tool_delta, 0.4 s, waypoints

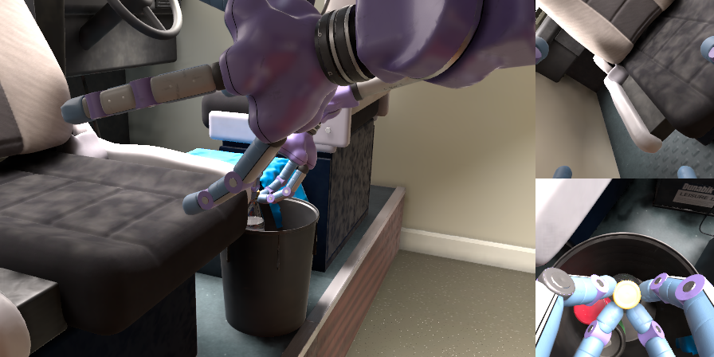R -16 401 1166, -55 83 -10, 46 39 80, 22, tips 0 -25 179, 25 8 178, 0 16 175, -15 -2 174. L -95 83 535, -82 29 49, 52 2 85, 195, tips 0 110 179, 110 0 179, 0 -110 179, -110 0 179. Camera 713, 0 30 95, 100 -1 0

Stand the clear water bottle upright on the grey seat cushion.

R525485439500497497485t501513493i486489493m501497498r501499500 L500500500
